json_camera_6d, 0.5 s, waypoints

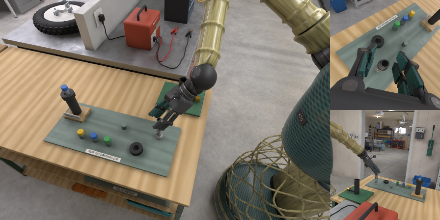R -25 36 736, -64 62 45, -30 -75 59, 48. Camera 734, 2 -63 -78
{"arm": {"position": [-0.025, 0.036, 0.736], "rotation": [-0.705, -0.246, -0.665, -0.298, -0.748, 0.593], "gripper": 0.048}}

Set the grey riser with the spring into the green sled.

{"arm": {"position": [-0.026, 0.034, 0.734], "rotation": [-0.705, -0.247, -0.665, -0.298, -0.748, 0.593], "gripper": 0.008}}
